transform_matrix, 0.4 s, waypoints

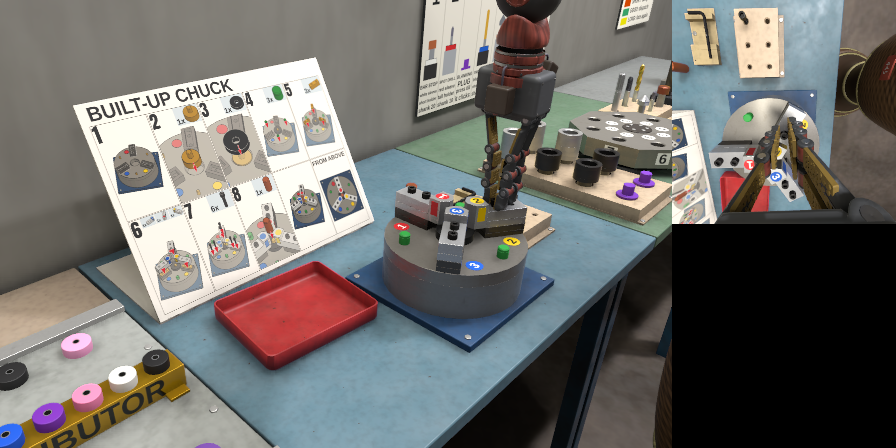R 438 167 150, 0 0 -100, -97 -24 0, 12. Camera -93 780 507, 75 -47 -47, -53 -85 1
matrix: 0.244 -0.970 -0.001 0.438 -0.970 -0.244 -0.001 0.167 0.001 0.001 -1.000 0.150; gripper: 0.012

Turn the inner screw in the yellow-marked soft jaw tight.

matrix: -0.316 -0.949 -0.001 0.434 -0.949 0.316 -0.003 0.167 0.003 0.000 -1.000 0.151; gripper: 0.027
